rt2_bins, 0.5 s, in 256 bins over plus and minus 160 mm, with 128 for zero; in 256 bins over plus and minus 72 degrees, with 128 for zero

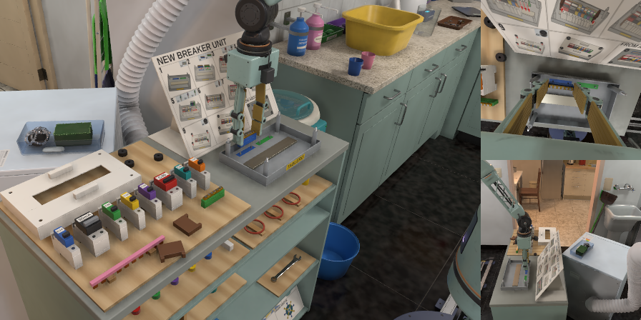R 739 200 908, 0 -1 -100, 0 -100 1, 68. Base. Camera 84 1038 1511, 52 -65 -55, -75 -65 6

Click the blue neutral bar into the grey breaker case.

0 128 128 110 128 128 128 176 128 128 128
